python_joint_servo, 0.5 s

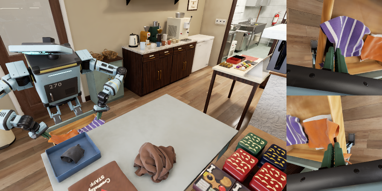R joints 80 69 -86 122 81 -54 47, 361 -239 786, -2 41 -91, 3 -91 -41, 4. L joints 90 51 -98 117 71 -55 68, 385 150 767, -1 -35 -94, -1 -94 35, 5. Torso joints 426. Base. Camera 1454 -271 1649, -64 57 -51, 66 75 0
right.servo_j([1.402, 1.200, -1.507, 2.126, 1.414, -0.945, 0.820])
right.gripper.move(0.004)
left.servo_j([1.575, 0.883, -1.712, 2.048, 1.242, -0.964, 1.179])
left.gripper.move(0.005)
torso.move(0.426)
base.move(0.000, 0.000, 0.000)

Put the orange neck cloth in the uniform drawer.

right.servo_j([1.496, 0.940, -1.591, 2.193, 1.116, -1.293, 1.272])
right.gripper.move(0.003)
left.servo_j([1.558, 0.911, -1.700, 2.041, 1.284, -0.908, 1.117])
left.gripper.move(0.003)
